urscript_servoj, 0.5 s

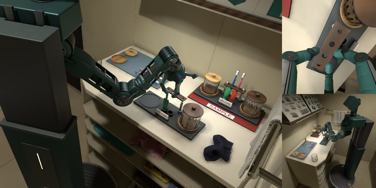R joints 69 38 106 24 -107 158, 292 -437 119, 2 -3 -100, -85 53 -3, 33, tips 0 -32 153, 18 10 150, -19 11 150. Torso joints 616. Base. Camera -616 -427 821, 77 12 -63, 22 -97 8
servoj([1.2099, 0.6686, 1.8564, 0.4228, -1.8737, 2.7524])
rq_move(198)
set_thumb([0.000, -0.032, 0.153])
set_index([0.018, 0.010, 0.150])
set_middle([-0.019, 0.011, 0.150])
set_torso([0.616])
set_base([0.000, 0.000, 0.0000])

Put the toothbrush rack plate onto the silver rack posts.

servoj([1.2299, 0.6181, 1.8906, 0.4726, -1.8267, 2.6983])
rq_move(223)
set_thumb([0.000, -0.015, 0.146])
set_index([0.017, 0.000, 0.148])
set_middle([-0.019, 0.002, 0.149])
set_base([0.000, 0.000, -0.0001])
